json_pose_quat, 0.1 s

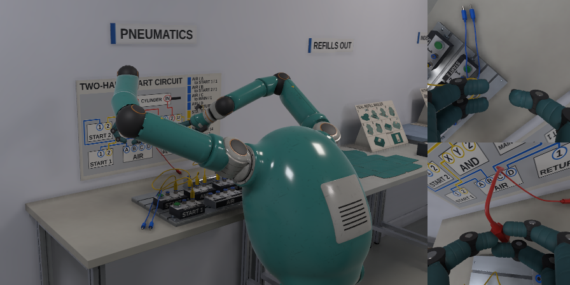R 529 105 1077, 72 38 -58, 10 -88 -46, 0, tips 0 -10 130, 12 12 132, -12 -1 128. L 433 383 1101, -1 0 -100, 76 64 -1, 21, tips 0 20 130, 12 -18 130, -12 -18 131. Base. Camera -954 1145 1489, 75 -62 -24, -63 -78 2
{"right": {"position": [0.529, 0.105, 1.077], "rotation": [0.236, -0.887, 0.048, -0.394], "gripper": 0.000, "thumb": [0.000, -0.010, 0.130], "index": [0.012, 0.012, 0.132], "middle": [-0.012, -0.001, 0.128]}, "left": {"position": [0.433, 0.383, 1.101], "rotation": [0.003, -0.421, -0.907, 0.002], "gripper": 0.021, "thumb": [0.000, 0.020, 0.130], "index": [0.012, -0.018, 0.130], "middle": [-0.012, -0.018, 0.131]}, "base": [0.000, 0.000, 0.000]}

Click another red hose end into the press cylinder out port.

{"right": {"position": [0.514, 0.092, 1.032], "rotation": [0.207, -0.884, 0.005, -0.419], "thumb": [0.000, -0.002, 0.126], "index": [0.012, -0.003, 0.122], "middle": [-0.012, -0.002, 0.126]}, "left": {"middle": [-0.012, -0.018, 0.130]}}
